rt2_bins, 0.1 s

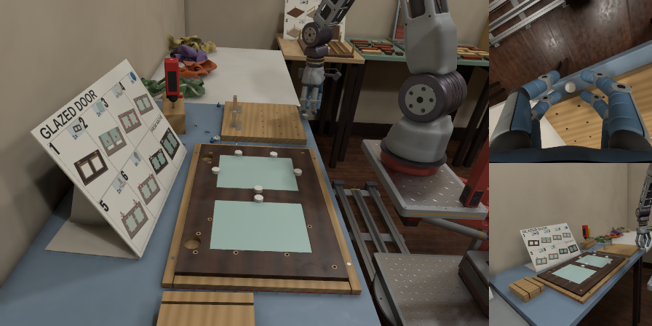R 536 -304 870, -6 3 -100, 39 92 1, 31, tips 19 -23 147, 18 24 147, -18 24 146, -18 -23 147. Base. Camera 801 875 1356, -3 -85 -53, -100 0 5

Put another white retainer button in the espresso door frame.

0 128 128 125 128 128 128 193 128 128 128 128 128 128 128 128 128 128 128 128 128 128 128
